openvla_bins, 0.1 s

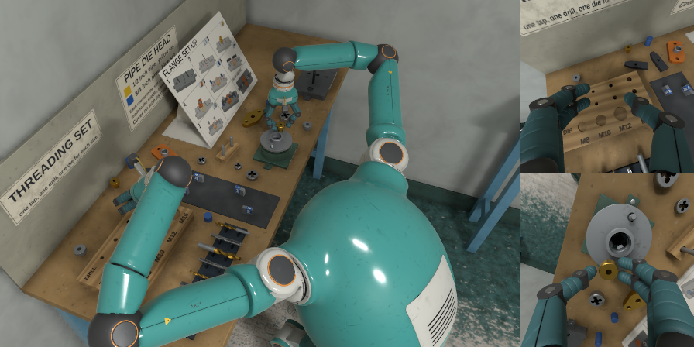R 68 -160 1340, 0 68 74, -99 7 -7, 30, tips 0 -24 145, 12 23 146, -12 23 147. L -301 58 999, -56 24 79, 66 -45 60, 48, tips 0 33 145, 12 -32 146, -12 -32 147. Base. Camera 980, 0 -67 -74

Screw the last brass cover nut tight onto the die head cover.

128 128 128 128 98 95 60 128 128 128 128 128 128 128 128 128 128 128 128 128 128 128 97 128 128 128 128 128 128 128 128 128 128 128 128
